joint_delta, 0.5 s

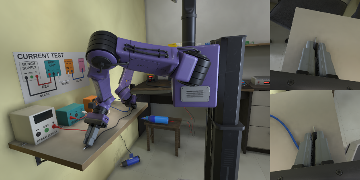R joints 109 14 47 107 62 118 142, 384 -192 19, -13 -71 -69, -99 17 0, 10. L joints 111 25 43 107 43 109 120, 480 267 20, 15 70 -70, 98 -21 0, 10. Torso joints 689. Base. Camera 145 784 360, 22 -95 -22, -98 -21 -7

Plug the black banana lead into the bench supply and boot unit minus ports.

R597418532485481489329490 L613563477580446397356490 B500500500
